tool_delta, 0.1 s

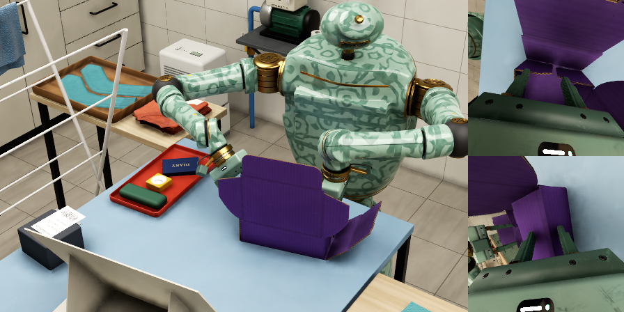R 20 1107 1520, 55 68 -49, -66 71 25, 45. L 224 1106 1453, 1 100 6, -38 6 -92, 63. Base. Camera 1186, -1 54 84, 100 2 0

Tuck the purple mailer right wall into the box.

R499502510482499496500 L501502508500500500501 B500500500
